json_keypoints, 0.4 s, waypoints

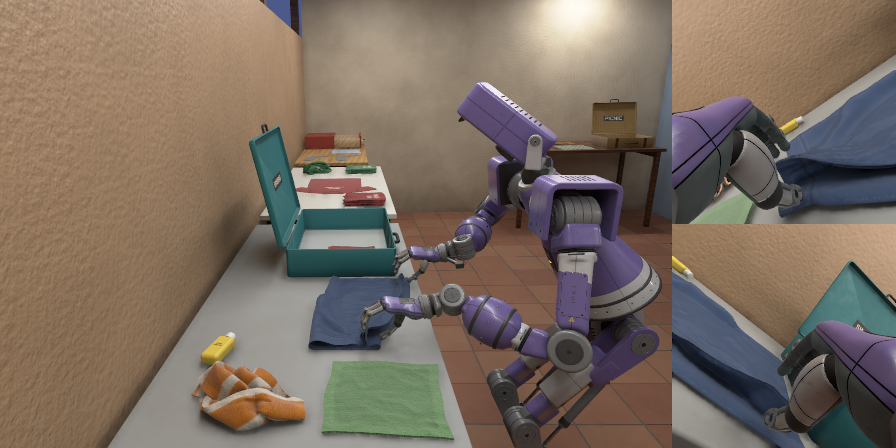R 432 -230 47, 59 -9 -80, 81 -1 59, 43, tips 15 18 124, 21 75 126, 4 76 125, -12 76 122. L 552 152 47, 61 -1 -79, -79 1 -61, 43, tips 14 -18 124, 21 -76 125, 4 -76 125, -12 -76 122. Base. Camera 611 1325 683, 3 -96 -28, -100 -3 -2
{"right": {"points": [361.8, -219.3, 143.2, 407.2, -229.8, 28.3, 457.6, -230.4, 65.2], "thumb": [14.8, 18.0, 124.5], "index": [20.9, 75.3, 125.6], "middle": [3.9, 75.8, 125.3], "ring": [-12.5, 76.1, 121.9]}, "left": {"points": [478.7, 152.6, 142.0, 527.4, 152.0, 27.9, 577.1, 151.5, 66.5], "thumb": [14.5, -18.0, 124.4], "index": [20.9, -75.9, 125.3], "middle": [3.7, -75.8, 125.3], "ring": [-12.4, -76.4, 121.9]}, "base": [0.0, 0.0, 0.000]}

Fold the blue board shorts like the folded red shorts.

{"right": {"points": [347.6, -218.9, 148.0, 384.5, -229.4, 30.1, 437.3, -230.0, 63.1], "thumb": [15.0, 18.2, 124.5], "index": [20.9, 75.4, 125.6], "middle": [4.0, 75.8, 125.3], "ring": [-12.4, 76.1, 121.9]}, "left": {"points": [462.8, 152.6, 147.5, 504.2, 151.8, 30.6, 556.4, 151.0, 66.0], "thumb": [14.6, -17.7, 124.4], "index": [20.8, -76.0, 125.2], "middle": [3.7, -75.9, 125.3], "ring": [-12.4, -76.4, 121.8]}, "base": [0.1, 0.0, 0.000]}
